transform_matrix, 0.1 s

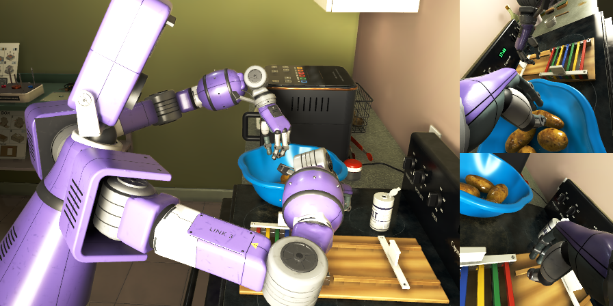R 561 -213 101, 6 1 -100, 97 22 6, 16, tips 15 31 124, 24 62 125, 6 62 125, -10 40 66. L 588 56 171, 0 0 -100, -3 100 0, 16, tips 15 -32 125, 23 -63 126, 6 -62 126, -10 -40 66. Base. Camera -136 -852 693, 49 77 -41, 84 -54 0
right matrix: -0.221 0.973 0.060 0.561 0.975 0.221 0.007 -0.213 -0.006 0.060 -0.998 0.101; gripper: 0.016; thumb: 0.015 0.031 0.124; index: 0.024 0.062 0.125; middle: 0.006 0.062 0.125; ring: -0.010 0.040 0.066
left matrix: -0.999 -0.035 -0.001 0.588 -0.035 0.999 -0.004 0.056 0.002 -0.004 -1.000 0.171; gripper: 0.016; thumb: 0.015 -0.032 0.125; index: 0.023 -0.063 0.126; middle: 0.006 -0.062 0.126; ring: -0.010 -0.040 0.066
base: 0.000 0.000 0.000

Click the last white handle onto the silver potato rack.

right matrix: 0.030 0.998 0.060 0.582 1.000 -0.029 -0.008 -0.250 -0.006 0.060 -0.998 0.100; ring: -0.010 0.040 0.065
left matrix: -0.999 -0.035 -0.002 0.588 -0.035 0.999 -0.004 0.056 0.002 -0.004 -1.000 0.172; thumb: 0.015 -0.031 0.125
